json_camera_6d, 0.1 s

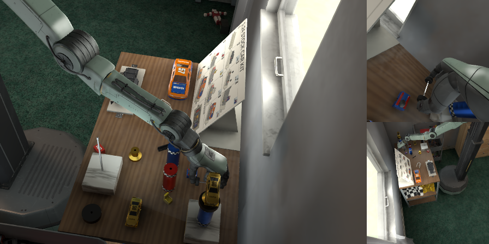R 77 191 1185, -11 75 65, 99 17 -3, 47, tips 20 12 149, 20 103 150, 8 54 76, -14 51 68. Camera 1850, 9 -63 -77
{"arm": {"position": [0.077, 0.191, 1.185], "rotation": [0.129, -0.635, 0.762, 0.985, 0.169, -0.026], "gripper": 0.047, "thumb": [0.020, 0.012, 0.149], "index": [0.020, 0.103, 0.150], "middle": [0.008, 0.054, 0.076], "ring": [-0.014, 0.051, 0.068]}}

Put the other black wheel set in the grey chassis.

{"arm": {"position": [0.074, 0.172, 1.174], "rotation": [0.129, -0.635, 0.761, 0.985, 0.171, -0.025], "gripper": 0.033, "thumb": [0.021, 0.024, 0.148], "index": [0.021, 0.090, 0.150], "middle": [0.008, 0.054, 0.076], "ring": [-0.014, 0.052, 0.067]}}
